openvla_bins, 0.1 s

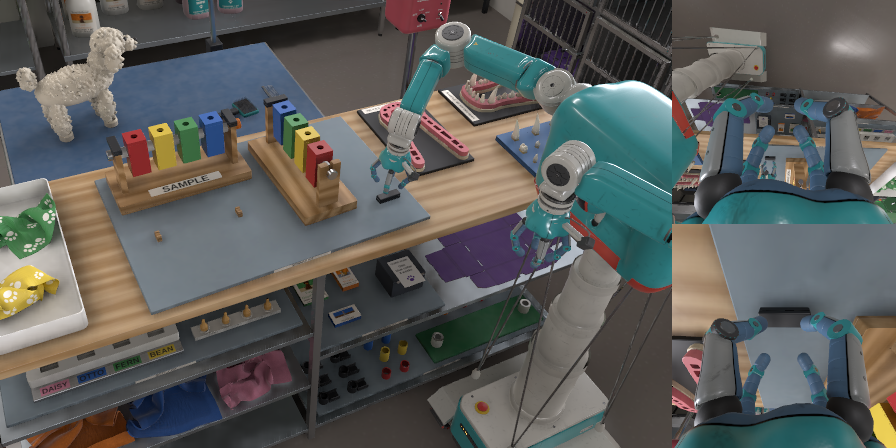R 146 -116 1863, -12 63 76, -95 -29 9, 52, tips 0 -32 123, 33 0 123, 0 33 123, -33 0 123. L 377 56 1284, -5 72 69, -25 66 -71, 36, tips 0 24 123, 25 0 123, 0 -25 123, -25 0 124. Base. Camera 1256, 6 -72 -69

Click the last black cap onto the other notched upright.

128 131 130 128 128 128 105 128 128 128 128 128 128 128 128 128 128 128 128 128 128 128 128 128 128 73 128 128 128 128 128 128 128 128 128 128 128 128 128 128 128
